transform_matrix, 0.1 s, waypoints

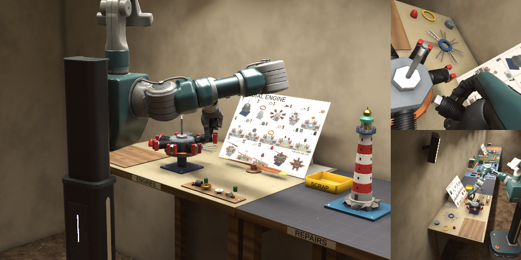R 509 -71 925, 0 -1 -100, 92 39 0, 28, tips 15 24 124, 24 67 126, 6 68 125, -10 43 56, -22 42 51. Base. Camera -1358 -1100 1433, 84 49 -22, 50 -86 0
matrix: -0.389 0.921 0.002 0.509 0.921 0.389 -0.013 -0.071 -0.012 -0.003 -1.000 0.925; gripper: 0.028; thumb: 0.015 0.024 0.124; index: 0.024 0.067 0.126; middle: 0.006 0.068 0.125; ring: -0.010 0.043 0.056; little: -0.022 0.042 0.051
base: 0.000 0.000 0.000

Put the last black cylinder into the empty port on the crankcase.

matrix: -0.391 0.920 0.003 0.509 0.920 0.391 -0.011 -0.071 -0.011 -0.001 -1.000 0.904; gripper: 0.014; thumb: 0.018 0.045 0.119; index: 0.022 0.054 0.123; middle: 0.006 0.060 0.122; ring: -0.011 0.042 0.056; little: -0.021 0.042 0.051
base: 0.000 0.001 0.000
